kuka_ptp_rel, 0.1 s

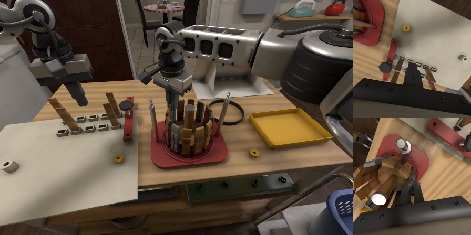R joints 95 -4 -96 57 -82 87 -87, 504 58 146, 0 0 -100, 54 84 0, 9. L joints 111 62 -103 103 -79 93 63, 430 308 201, 0 0 -100, -40 92 0, 0. Torso joints 476. Base. Head 5 44. Camera 122 8 463, 71 7 -70, 10 -100 0

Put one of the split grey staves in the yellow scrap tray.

R: PTP_REL {A1 1.26, A2 -0.12, A3 0.78, A4 -0.44, A5 0.69, A6 1.33, A7 -0.24}
R: GRIP(0.4)
L: PTP_REL {A1 -0.92, A2 -1.08, A3 0.66, A4 -1.54, A5 -0.26, A6 -0.01, A7 -9.08}
L: GRIP(15.0)
